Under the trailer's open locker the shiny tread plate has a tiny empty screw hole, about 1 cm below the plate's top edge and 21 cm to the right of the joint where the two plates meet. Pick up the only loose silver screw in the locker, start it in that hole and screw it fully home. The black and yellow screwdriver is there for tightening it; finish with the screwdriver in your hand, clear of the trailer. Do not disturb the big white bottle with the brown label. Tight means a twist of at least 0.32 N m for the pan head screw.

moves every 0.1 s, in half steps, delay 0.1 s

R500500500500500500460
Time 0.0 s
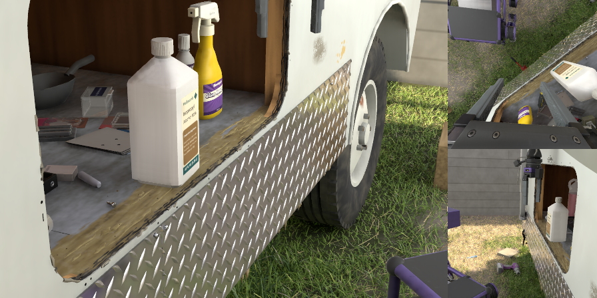C522 R525562522500600500406500465080e595460485

R487510477506496505460
R468526444517490510460
R454534422524486515460
R450536417525486516500
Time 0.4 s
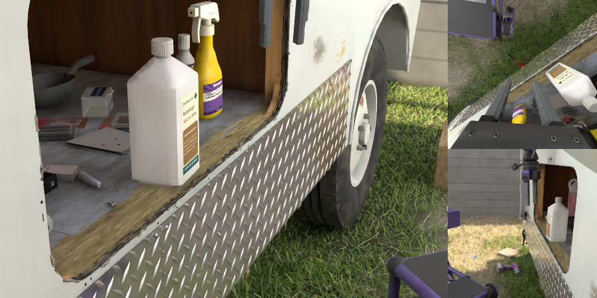C522 R520566514495600508408499461038e595459482

R447536420525486516500
R439536423526484515500
R432534431525484516500
R425532434524486515500
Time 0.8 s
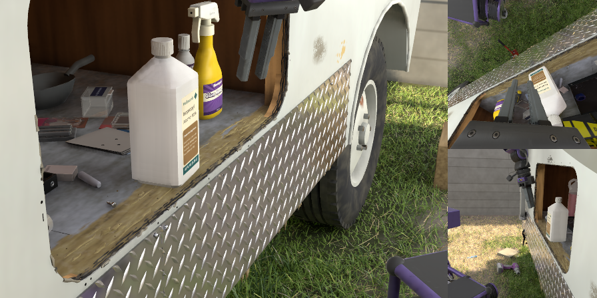C522 R506575496479594528414497449020e587461467

R418532442524488515500
R415532447524488515500
R411530452521486514500
R409528456521486514500
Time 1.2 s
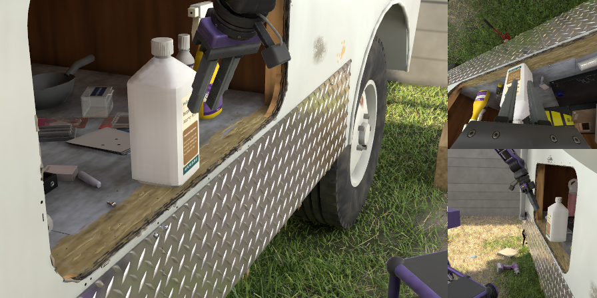C522 R487582483467585541420498440020e575470452

R414524460520488513500
R423522465518490511500
R442516476514494509500
R464510485508496507500
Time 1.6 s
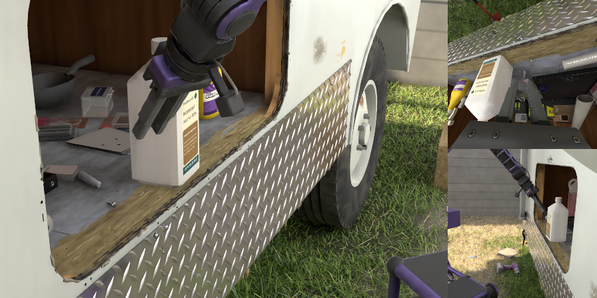C522 R470586475457576549425500434020e566482440

R481504494504498505500
R490502497
hold
hold
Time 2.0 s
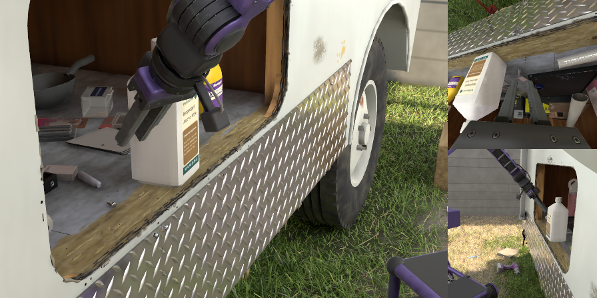C522 R468587474455575549426500433020e565485438

hold
R497506502503500500500
R486542511510500507500
R474578519518502517500
R472584519519502518500
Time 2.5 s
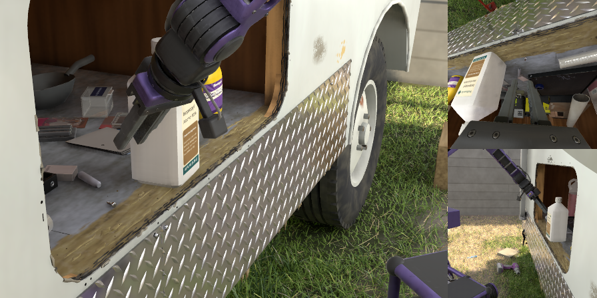C522 R466593476453570553425500434020e561495430

R475570517518502517500
R483548510513502510500
R491528504508500507500
R496512505504500505500
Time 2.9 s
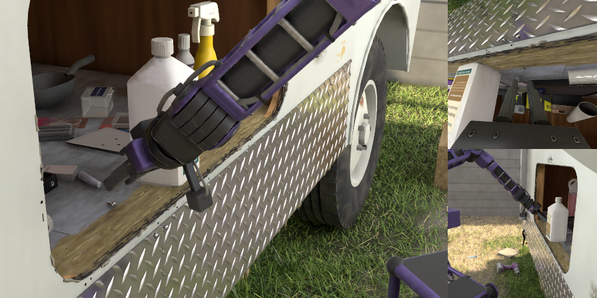C522 R461606479447559561424500435020e558512419

R498506501
R498502501
hold
hold
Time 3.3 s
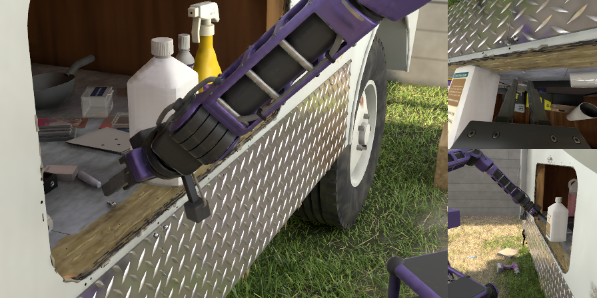C522 R460608479446557562424500435020e558514419

hold
R492518509
R484536515
R487536512
R493522508
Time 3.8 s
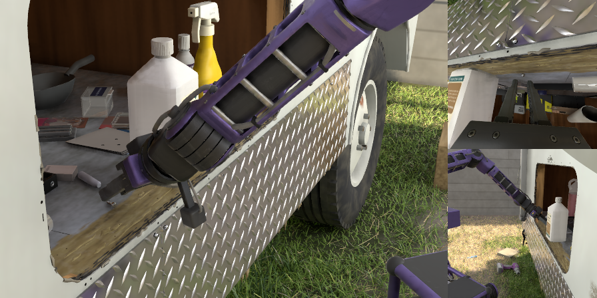C522 R459612481447558562424500435020e556518420

R498512504
R498504501
hold
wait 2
R500500500500500500495
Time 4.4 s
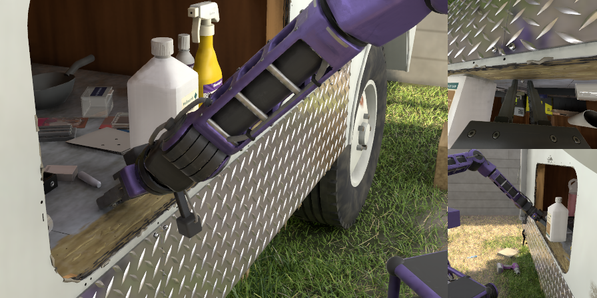C522 R458615482446557562424500435020e555521421

hold
R500500500500500500495
hold
R500500500500500500497
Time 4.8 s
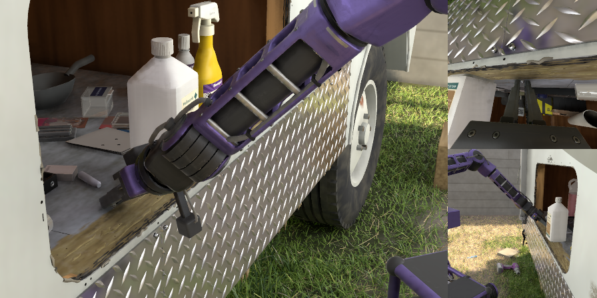C522 R458615482446557562424500435009e555521421

hold
hold
hold
R505482496500500500497e502480503
R507468492
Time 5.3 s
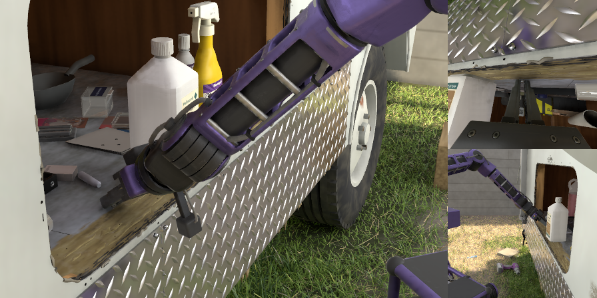C522 R458614482446557562424500435007e555519421

R505472494
R502488496
R500496500
hold
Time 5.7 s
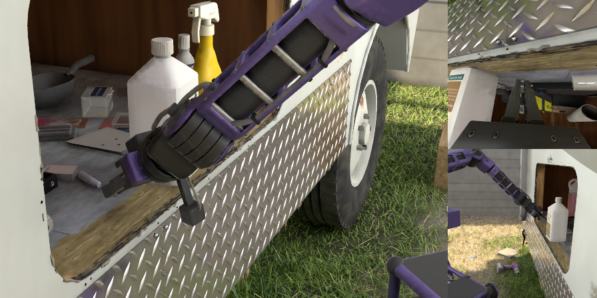C522 R459609481446557562424500434007e557515421

hold
R529496495486498495500
R558494491473494491500
R569490488468492491500
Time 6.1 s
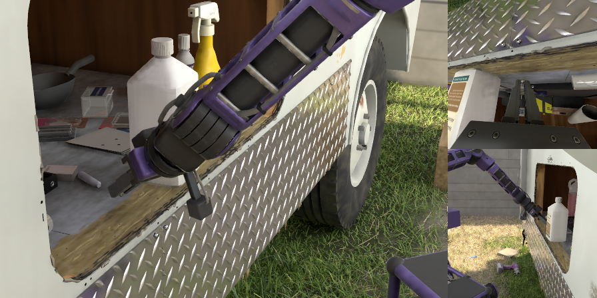C522 R465608480447565555426495433007e559507421

R566494488467494493500
R563492490465496497500
R561494494463496498500
R560498500466498501500
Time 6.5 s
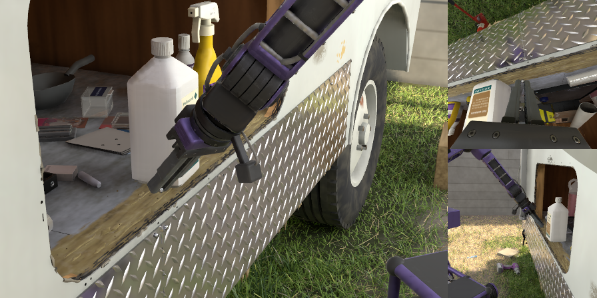C522 R479607478447578534428480433007e564494424

R559500508465502504500
R558502517466502508500e502492506
R555504533468502514500
R551510541476502521500
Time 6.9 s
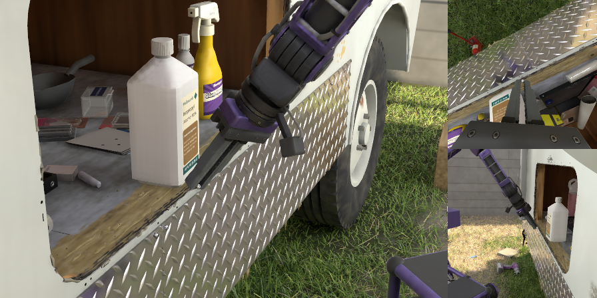C522 R490607480443581516429462440007e566491425

R546514558483502528500e465552507
R542516569494500532500e454576509
R537516575505496534500e449590519
R532518576516494531500e451598527
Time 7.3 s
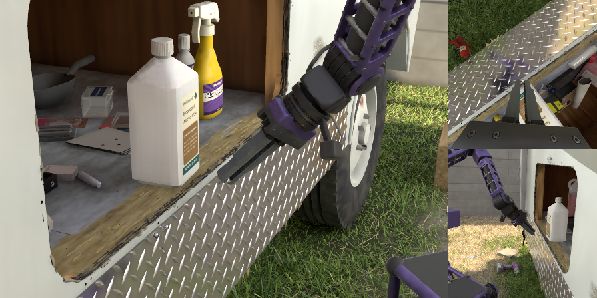C522 R500611494428568509439443445007e559501427

R530518575521492527500e455602534
R524518572522492526500e461606542
R516520568524492525500e468602547
R506518558521490522500e476588551
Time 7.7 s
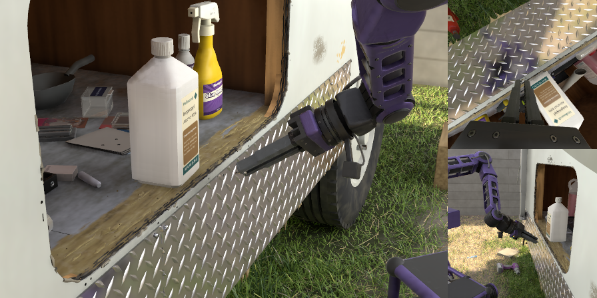C522 R506615510415550514455442432007e549523434

R499514548516490518500e482572546
R497510532511494514500
R497506520506496508500
R499504508502498503500
